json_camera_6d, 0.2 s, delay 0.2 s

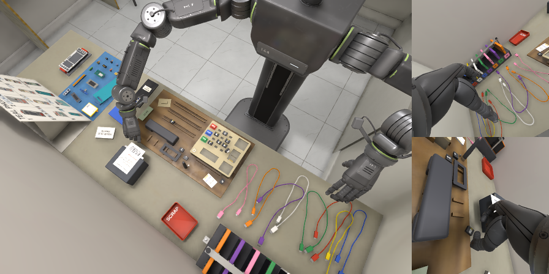R -299 -6 940, -17 41 90, 30 89 -35, 14, tips 14 21 91, 15 58 92, 5 36 62, -8 34 56, -18 33 50. L 364 115 596, 3 36 93, 58 -77 27, 81, tips 13 10 103, 18 -89 104, 3 -90 105, -11 -90 102, -24 -88 86. Base. Camera 1738, -3 -36 -93
{"right": {"position": [-0.299, -0.006, 0.940], "rotation": [0.937, -0.212, 0.276, 0.303, 0.888, -0.347], "gripper": 0.014, "thumb": [0.014, 0.021, 0.091], "index": [0.015, 0.058, 0.092], "middle": [0.005, 0.036, 0.062], "ring": [-0.008, 0.034, 0.056], "little": [-0.018, 0.033, 0.050]}, "left": {"position": [0.364, 0.115, 0.596], "rotation": [-0.814, -0.533, 0.231, 0.580, -0.767, 0.274], "gripper": 0.081, "thumb": [0.013, 0.010, 0.103], "index": [0.018, -0.089, 0.104], "middle": [0.003, -0.090, 0.105], "ring": [-0.011, -0.090, 0.102], "little": [-0.024, -0.088, 0.086]}, "base": [0.000, 0.000, 0.000]}

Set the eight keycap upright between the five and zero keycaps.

{"right": {"position": [-0.302, 0.003, 0.960], "rotation": [0.937, -0.213, 0.276, 0.304, 0.887, -0.347], "gripper": 0.014, "thumb": [0.014, 0.020, 0.091], "index": [0.015, 0.058, 0.092], "middle": [0.005, 0.036, 0.062], "ring": [-0.008, 0.034, 0.056], "little": [-0.018, 0.033, 0.050]}, "left": {"position": [0.365, 0.115, 0.596], "rotation": [-0.814, -0.534, 0.230, 0.580, -0.767, 0.274], "gripper": 0.081, "thumb": [0.013, 0.010, 0.103], "index": [0.018, -0.089, 0.104], "middle": [0.003, -0.090, 0.105], "ring": [-0.011, -0.090, 0.102], "little": [-0.024, -0.088, 0.086]}, "base": [0.000, 0.000, 0.000]}
